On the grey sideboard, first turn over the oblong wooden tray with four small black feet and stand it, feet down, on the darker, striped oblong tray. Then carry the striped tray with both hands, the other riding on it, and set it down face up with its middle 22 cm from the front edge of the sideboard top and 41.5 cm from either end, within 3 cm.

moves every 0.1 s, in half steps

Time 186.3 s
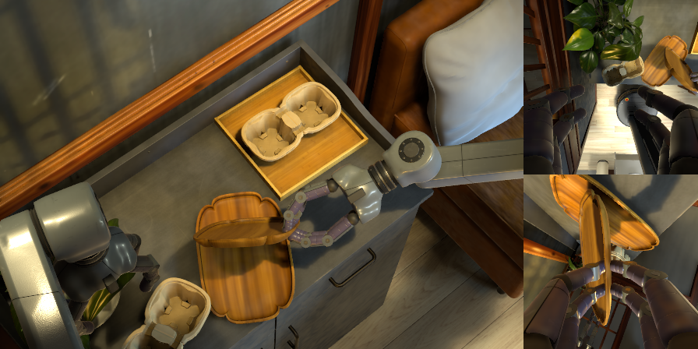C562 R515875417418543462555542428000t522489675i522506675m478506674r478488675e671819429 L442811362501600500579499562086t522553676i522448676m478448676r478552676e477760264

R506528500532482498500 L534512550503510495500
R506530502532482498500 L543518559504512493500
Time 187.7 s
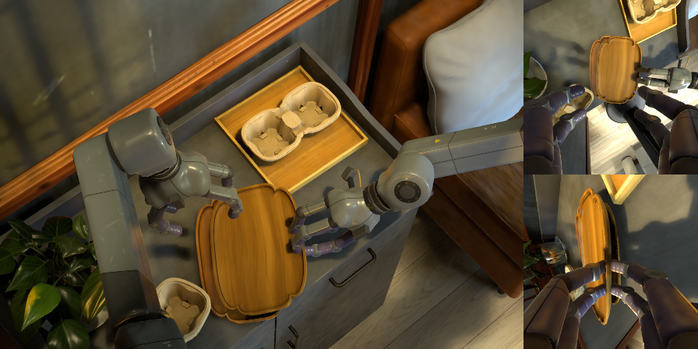C562 R518895422428568487568573506000t522489675i522507675m478506674r478488675e663806435 L473841413527596504595473518086t522553676i522448676m478448676r478552676e479772306

R502502499 L508526517
R501500498502498501500 L501508504502502499500
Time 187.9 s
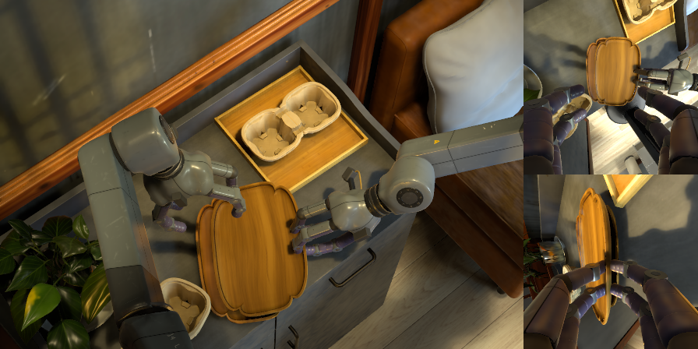C562 R519895422428568489568573510000t522489675i522507675m478506674r478488675e662804435 L474845415528596504595471514086t522553676i522448676m478448676r478552676e479774309

hold
hold
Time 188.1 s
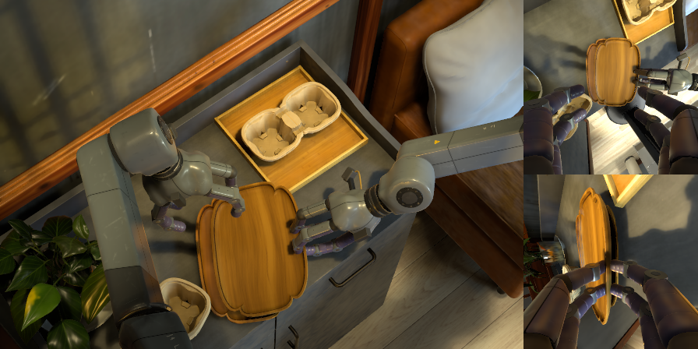C562 R519895422428568489567573510000t522489675i522507675m478506674r478488675e662805435 L474844415529596504595471514086t522553676i522448676m478448676r478552676e479774309

hold
hold
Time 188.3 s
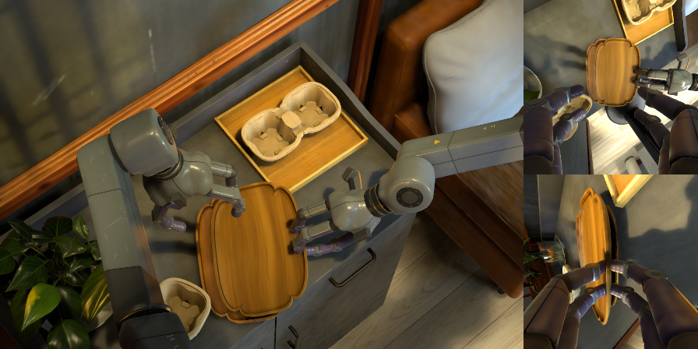C562 R519895422428568489568573510000t522489675i522507675m478506674r478488675e662805435 L474844415529596505595471514086t522553676i522448676m478448676r478552676e479774309

R497502497497498510500 L501514498
R493504496495498517500e525550482 L501530498
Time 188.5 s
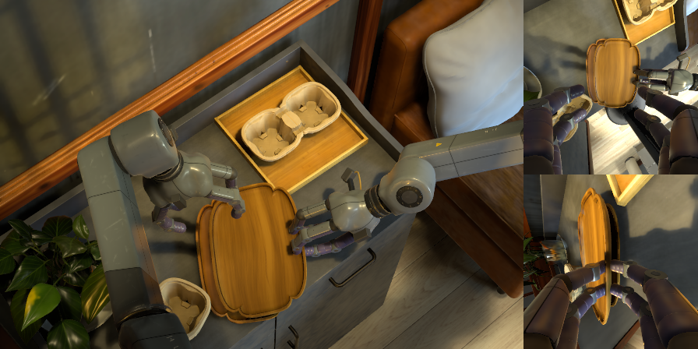C562 R518896421425565487565576510000t522489675i522507675m478505674r478488675e663807434 L474847415529596505595471514086t522553676i522448676m478448676r478552676e479774308

R494506498496498522500e532566473 L500538500
R487504501498498524500 L499550502
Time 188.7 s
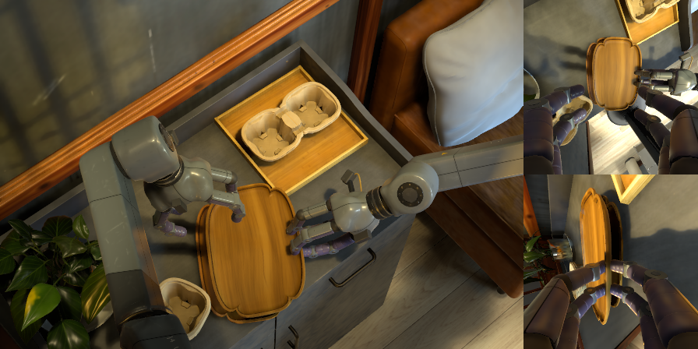C562 R517896421421559486559580510000t522489675i522507675m478505674r478488675e666813432 L474851415529596505595471514086t522553676i522448676m478448676r478552676e479776309

R484510500498498524500e526588455 L500572500500498500500
R478506496498500514500e503552474 L501586498
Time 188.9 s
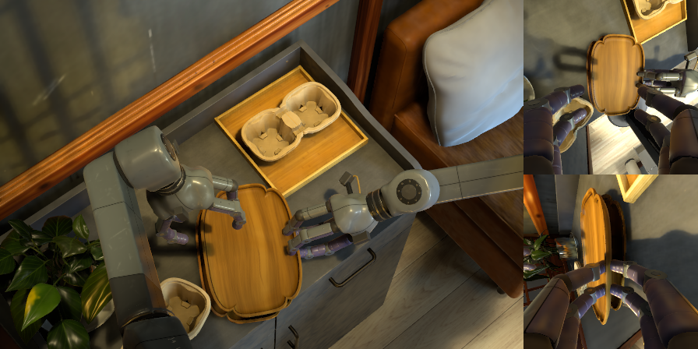C562 R515897421417554484553584509000t522489675i522507675m478505674r478488675e668822428 L474860415529596504594471515086t522553676i522448676m478448676r478552676e479779310

R477502494501502498500e476496506 L500596500
R481498493503502488500 L498588499
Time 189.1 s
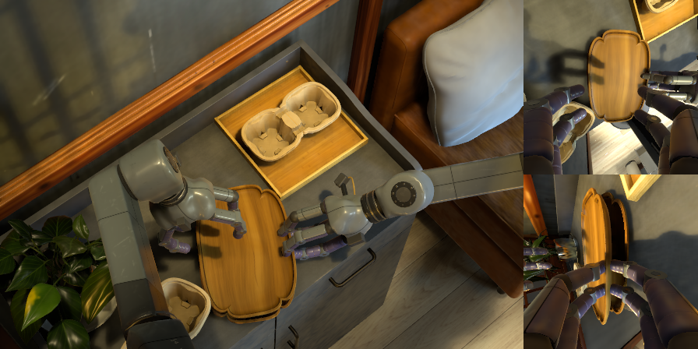C562 R512897421418556486555583510000t522489675i522507675m478505674r478488675e666822428 L474871415529596504594470515086t522553676i522448676m478448676r478552676e480784311

R491498496503500482500t500526485i500467480 L498566499
R498498499503500480500e451432530 L500550500
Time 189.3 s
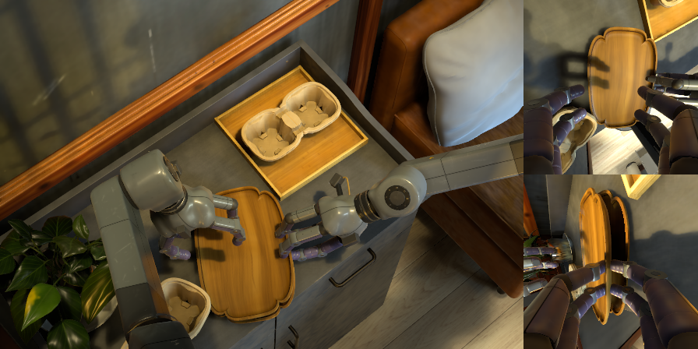C562 R511897421423562486561579511000t522489675i522507675m478506674r478488675e660814433 L474877415529595504594470515086t522553676i522448676m478448676r478552676e480787312

R498496499504500476500e448436524 L502548501
R498502499504500470500 L502550499
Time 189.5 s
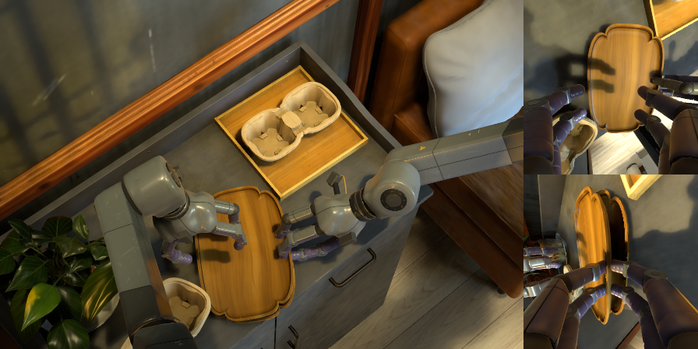C562 R511897420428568488567573512000t522490675i522507675m478506675r478488675e655807435 L474883415529596504594470515086t522553676i522448676m478448676r478552676e481790313

R495502503505500464500 L498540499
R495502503508500461500 L498522499e502500507
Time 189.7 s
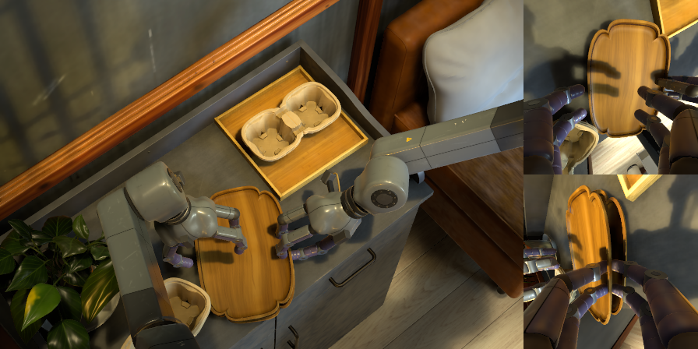C562 R511898421437577489576564513000t522491674i522508676m478508676r478488675e648800437 L474887415529596504594470515086t522553676i522448676m478448676r478552676e481793314

R496502501508500461500t500524486i500465478 Le500496500
R496502501508500461500t500523487i500463476m500463476
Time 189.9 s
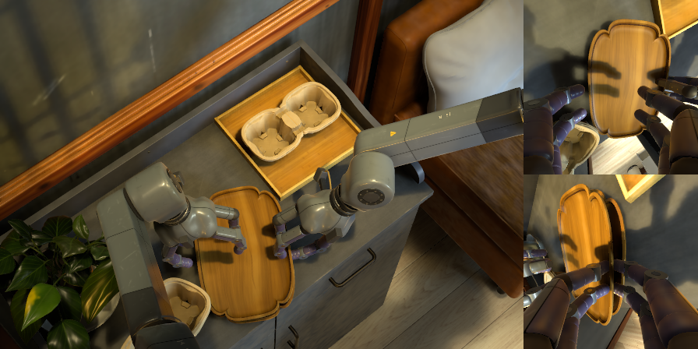C562 R511898421447584490583554514000t522492674i522510677m478509677r478488674e641794437 L474887415529596505594471515086t522553676i522448676m478448676r478552676e481792314

R498504501507500467500i500463477
R498504501506500479500
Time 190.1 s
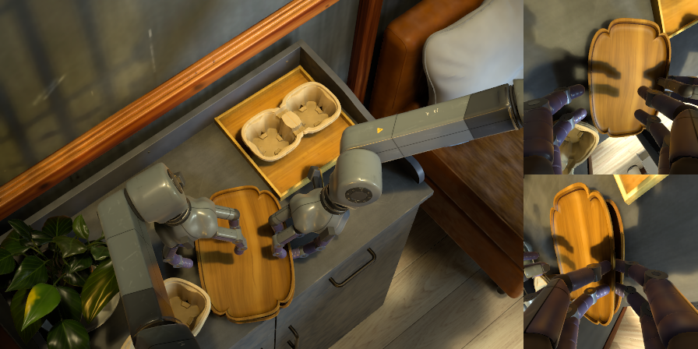C562 R511897421455589492587546515000t522493673i522511678m478511678r478489673e635791436 L474887415529596505594471515086t522553676i522448676m478448676r478552676e481792314

hold
R502506499t500520489i500461474m500459473r500531483
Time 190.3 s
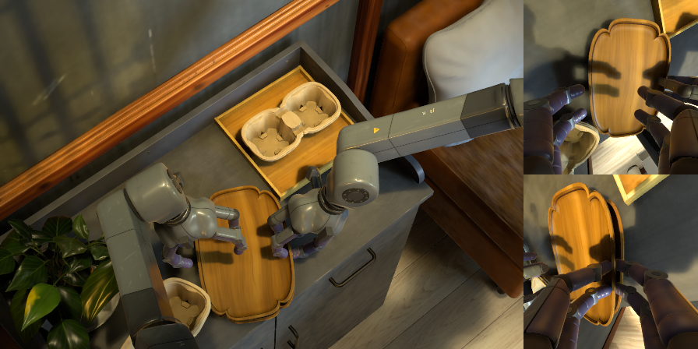C562 R511897421456589492588545516000t522494673i522512678m478511678r478492671e634790436 L474887415529596505594471515086t522553676i522448676m478448676r478552676e481792314

R502506499r500528486
R501508498t500511495i500477488m500475487r500515494 L500504500
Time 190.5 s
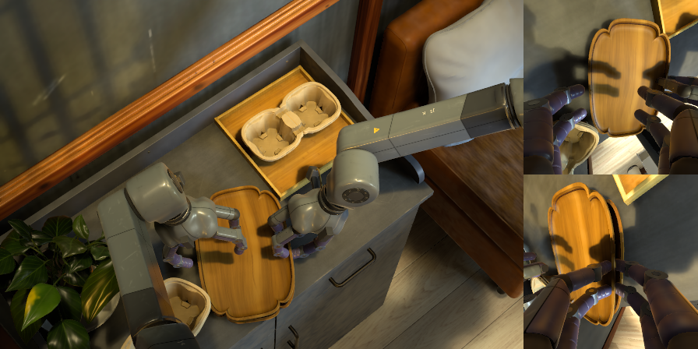C562 R511897421456589492588545516000t522494672i522512678m478511678r478493671e634790436 L474887415529596505594471515086t522553676i522448676m478448676r478552676e481792314

Rt500501499i500498499m500498499r500501500 L498512499
Rt500498500i500501500m500501500r500498501 L500520500
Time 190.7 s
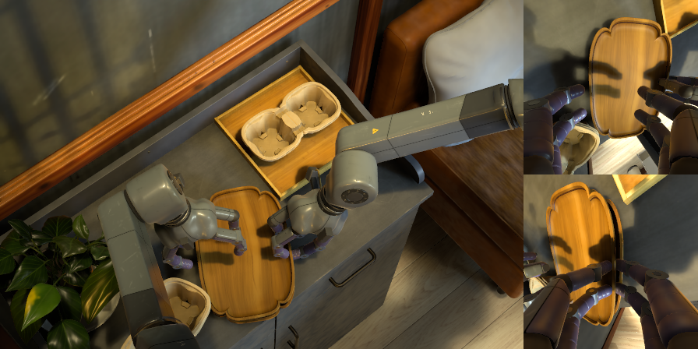C562 R511898421457590493588544516001t522494672i522514679m478513678r478493671e633790436 L474889415529596505594471515086t522553676i522448676m478448676r478552676e481793314

Rt500497500i500502499m500502499r500496501 L500526500
Rt500496500i500502499m500502499r500495501 L500528500
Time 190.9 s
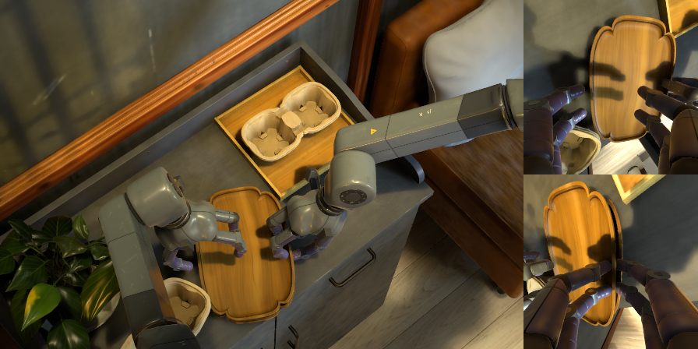C562 R511899421458590493589543516004t522492672i522515678m478514678r478491671e633790436 L474892415529596505594471515086t522553676i522448676m478448676r478552676e482794315

R500498500501500498500t500492501i500508499m500508499r500489502 L501528498
Rt500482503i500518498m500519498r500480503 L500524500
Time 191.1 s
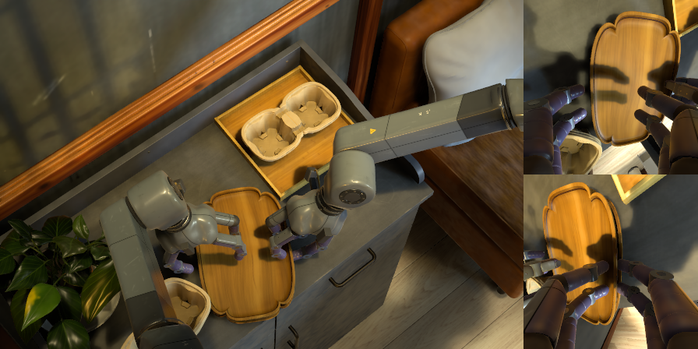C562 R511898421458591493589542516014t522486673i522520678m478519678r478484673e632790436 L474895415529596505594471515086t522553676i522448676m478448676r478552676e483796315

R501500498t500474503i500527497m500528497r500473504 L500524500
R501504498t500481502i500523496m500522497 L502522501
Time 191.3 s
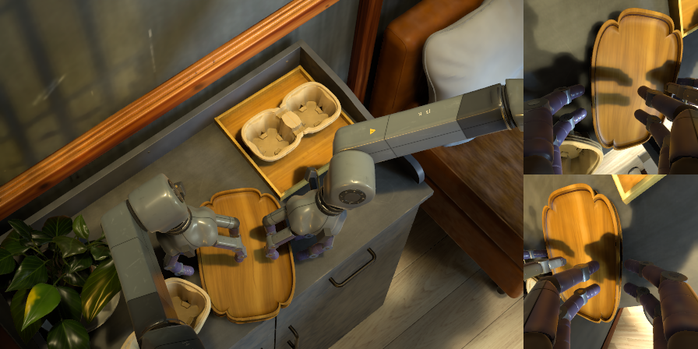C562 R511899421458591493589542516049t522468676i522536676m478537676r478467675e632790436 L474897415529596505594470515086t522553676i522448676m478448676r478552676e483798316

R500508500i500509499m500508499r500490501 L502518501
R498508499500502500500t500497500i500498501m500498501r500499500 L502514501
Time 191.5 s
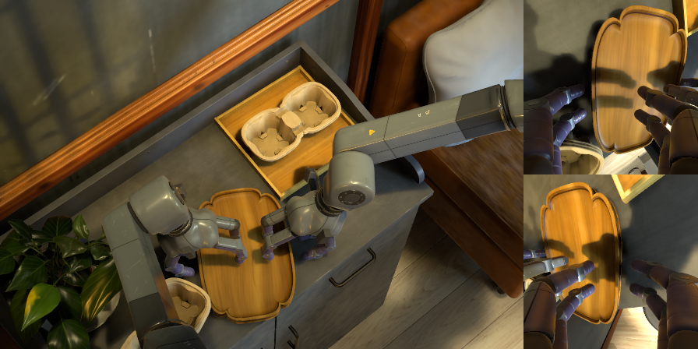C562 R511900421458591493589542516059t522464676i522542675m478541675r478462676e632791436 L474899415529596505594471515086t522553676i522448676m478448676r478552676e484799317

R498508499r500501500 L502514499
R498508499 L501512498
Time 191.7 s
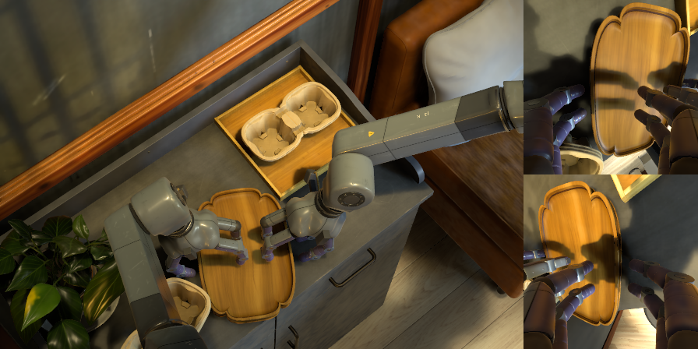C562 R511900421458591493589542515057t522463676i522539676m478539676r478462676e631791436 L475900415529596505594471515086t522553676i522448676m478448676r478552676e484800317

R498508499 L500508500
Ri500499500
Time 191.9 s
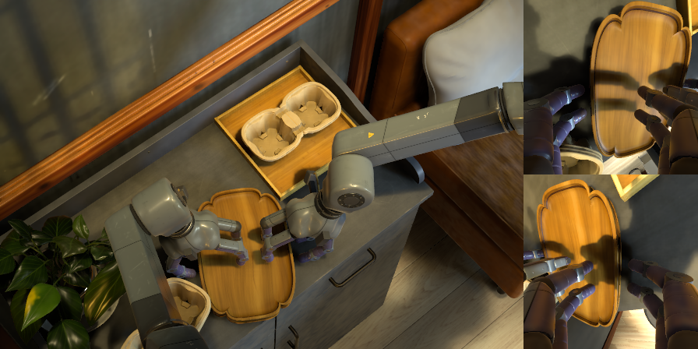C562 R510901421458591493589542515056t522463676i522538676m478538676r478463676e631791436 L475901415529596505594471515086t522553676i522448676m478448676r478552676e484800317

R499502502 L500504500
hold
R499502502500502500500
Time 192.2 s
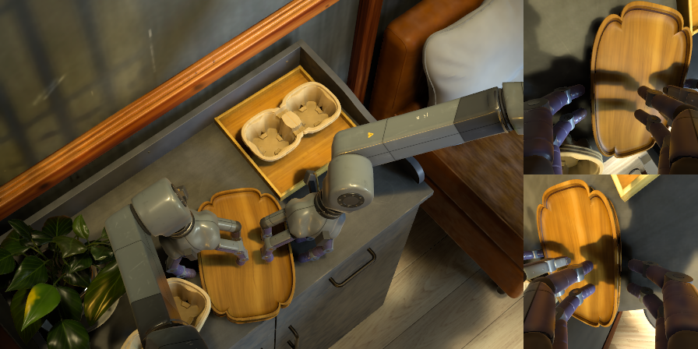C562 R510901421458591493589542515055t522463676i522538676m478537676r478463676e631791436 L475901415529596505595471515085t522553676i522449676m478449676r478552676e484800317

hold
Lm500499501
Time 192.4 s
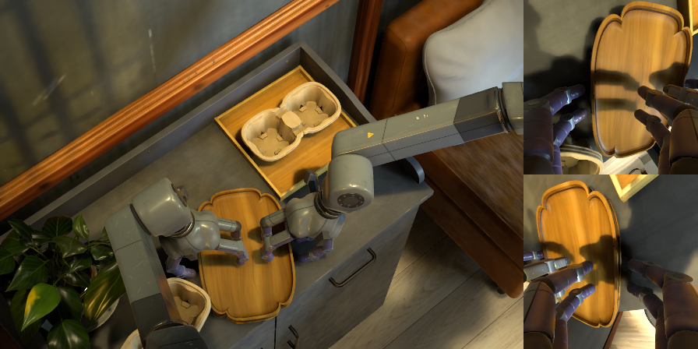C562 R510901421458591493590542514055t522463676i522537676m478537676r478463676e631791436 L475901415528596505595471515085t522553676i522449676m478449676r478552676e484800317

R496502499 L502504501i500499501
R488502499 L510504501500498500500
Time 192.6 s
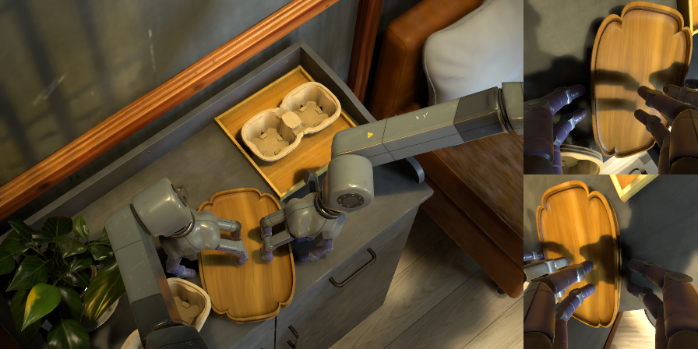C562 R510901421458591494590542514055t522463676i522537676m478537676r478463676e631791435 L475901415528596505595471515085t522553676i522448676m478448676r478552676e484800317

R482502497 L518504503i500498500
R480502497500498500500 L522504502m500499500
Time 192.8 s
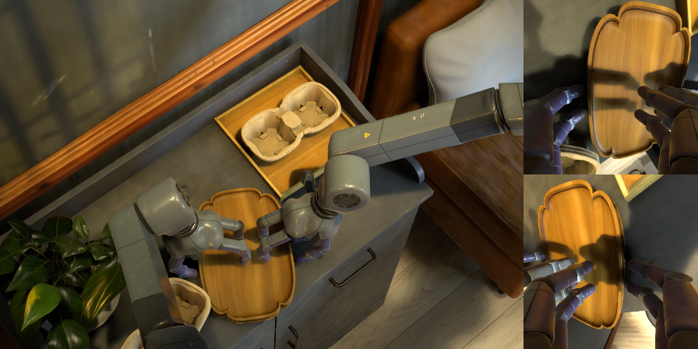C562 R508901421458591493590542514055t522463676i522537676m478537676r478463676e629792435 L476901416528596505595472516087t522553676i522447676m478447676r478552676e484799317

R480502497 L522504502
R482502497m500501500r500499500 L522504504i500501500
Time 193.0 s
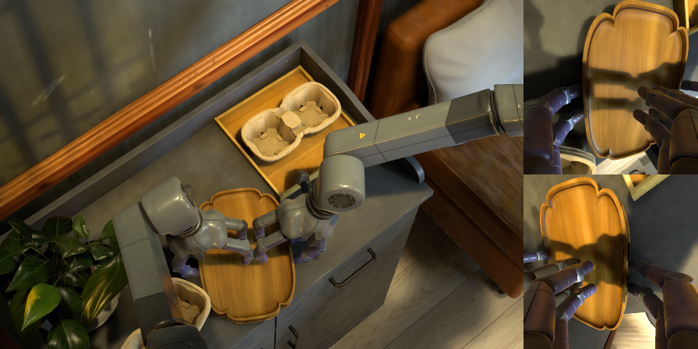C562 R507901420459591493590542515056t522463676i522538676m478538676r478466676e627792435 L478901416527596505595472516088t522553676i522446676m478445676r478548676e483799316

R482498497 L522502504m500502500
R484492498r500493501 L518496503i500504500m500505500r500508500
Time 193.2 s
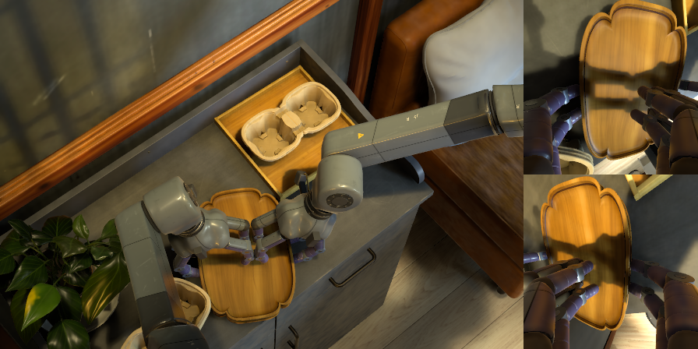C562 R506901420459591493590541516058t522463676i522540676m478540676r478470675e627792434 L479901416527596505595472516091t522553676i522443676m478443676r478544676e483799316

R485484500499498502500i500497500m500498500r500490501 L514486502501496496500i500506500r500511500
R483474508499490502500i500495500r500488501 L514476502501488496500i500507500m500508500r500513500
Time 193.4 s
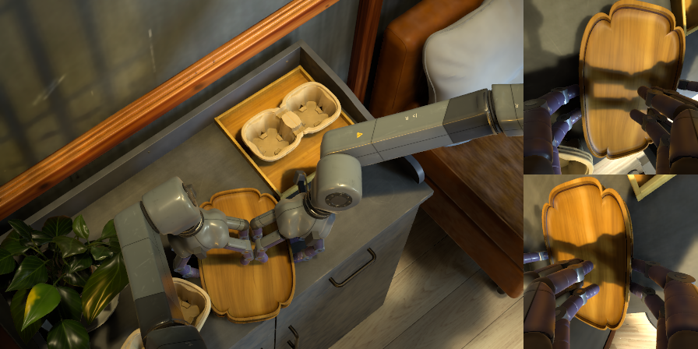C562 R506900420459591493590541517060t522463676i522542676m478542676r478470675e627792434 L478900416528596505594471517091t522553676i522443676m478443676r478544676e483798315

R482466514499484502500m500495500r500486502 L512468503501484498500i500508500m500509501r500515500
R479464517499482502500i500492499m500494499r500485501 L509466506500482500500i500509500m500510501r500516500e492474490
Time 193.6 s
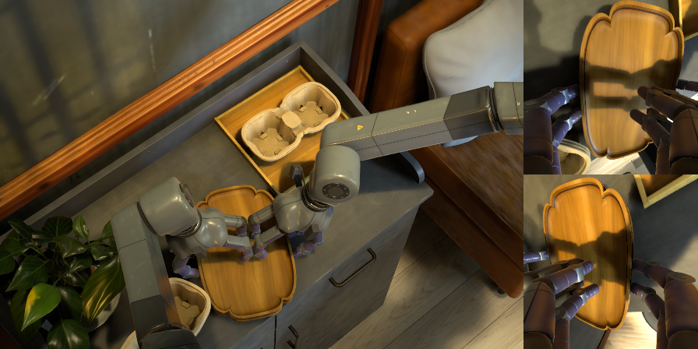C562 R505897422460591490588542523060t522463676i522543677m478542676r478469675e628793435 L478897415528596507593471523090t522553676i522444676m478444676r478544676e482797313

R478472515499484502500i500491499m500493499r500484502 L510472509500484500500i500509500m500510500r500517499
R481482508i500490499m500492499r500483501 Li500509500m500510500r500518499
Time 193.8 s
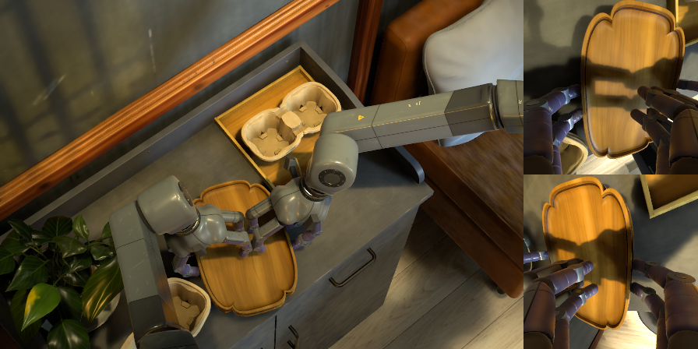C562 R504895424460591487586542529060t522463676i522542676m478542676r478468675e628794435 L477894416527596509591471529089t522553676i522445676m478445676r478545676e481794312

Ri500489499m500491499r500483501 Li500509500r500519499
Rr500483501 Li500509500m500510500r500519499
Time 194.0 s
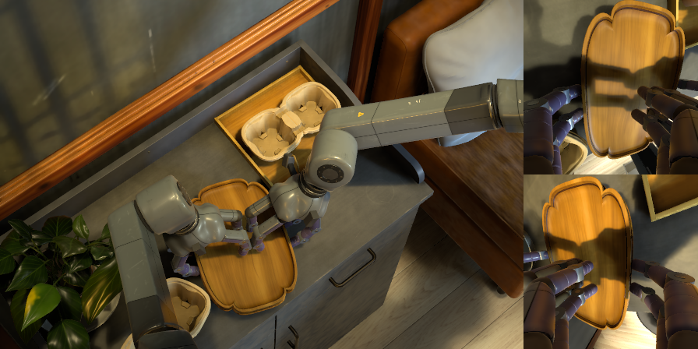C562 R504895425460591486586542529059t522463676i522541677m478541676r478466676e629795435 L477894416528596509591471530088t522553676i522446676m478446676r478547676e481794312

R487492493i500489498m500491498r500483501 L519494505500500500500i500509499m500510499r500520498
Ri500489498r500483501 L521494506i500510499m500510499
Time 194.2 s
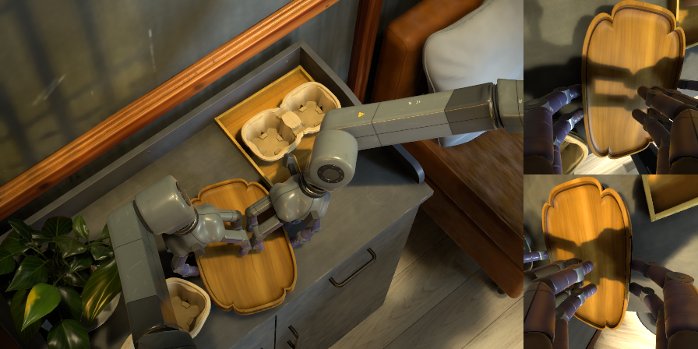C562 R504894425460591486586542529058t522463676i522540676m478540676r478465676e629795435 L476894416528596509591471530087t522553676i522447676m478446676r478548677e481794312

Ri500489498m500491498r500483501 Lm500510499r500520497
Ri500489498m500492499r500483501 Lr500520497
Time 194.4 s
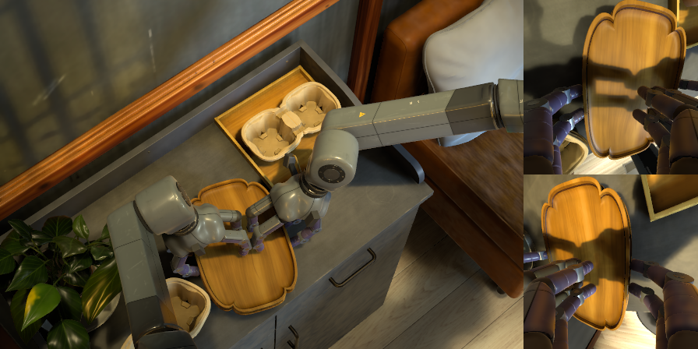C562 R504894425460590486586543529057t522463676i522539676m478538676r478464676e629795435 L476894416527596509591471531086t522553676i522448676m478448676r478549676e481794312

Rm500492499 Lr500521498
R480490499500498500500 L518494511500498500500r500521498
